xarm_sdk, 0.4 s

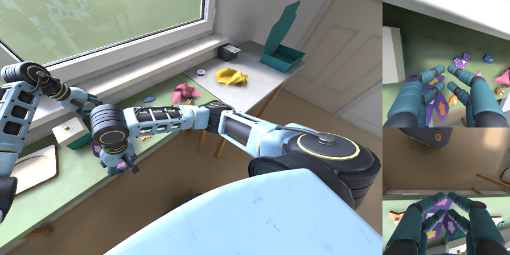R 359 108 95, 7 30 -95, -35 90 25, 3, tips 19 -9 131, 19 10 131, -19 10 131, -19 -10 132. L 643 143 114, 18 -28 -94, 32 -89 33, 4, tips 19 10 131, 19 -10 131, -19 -10 131, -19 10 131. Base. Camera 117 -34 531, 50 -27 -82, -48 -88 0
right.set_servo_cartesian([359.2, 108.1, 94.7, 165.1, 9.8, -161.3])
right.set_gripper_position(23)
right.move_thumb(18.6, -9.5, 131.2)
right.move_index(18.6, 9.7, 131.5)
right.move_middle(-18.6, 10.0, 131.5)
right.move_ring(-18.6, -9.6, 131.5)
left.set_servo_cartesian([643.1, 143.4, 114.2, 160.8, -3.9, 21.3])
left.set_gripper_position(27)
left.move_thumb(18.6, 9.8, 131.0)
left.move_index(18.6, -10.0, 131.2)
left.move_middle(-18.6, -10.0, 130.9)
left.move_ring(-18.6, 10.1, 130.9)
base.move(0.0, 0.0, 0.0)

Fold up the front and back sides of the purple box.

right.set_servo_cartesian([342.3, 117.7, 49.1, 160.2, 3.5, -177.0])
right.set_gripper_position(19)
right.move_thumb(18.6, -9.2, 131.2)
right.move_index(18.6, 9.6, 131.5)
right.move_middle(-18.6, 10.1, 131.5)
right.move_ring(-18.6, -9.5, 131.5)
left.set_servo_cartesian([658.4, 134.4, 53.5, 159.9, -8.8, 7.1])
left.set_gripper_position(23)
left.move_thumb(18.6, 9.5, 131.5)
left.move_index(18.6, -9.9, 131.3)
left.move_middle(-18.6, -9.9, 131.3)
left.move_ring(-18.6, 10.2, 131.2)
base.move(0.0, 0.2, 0.0)
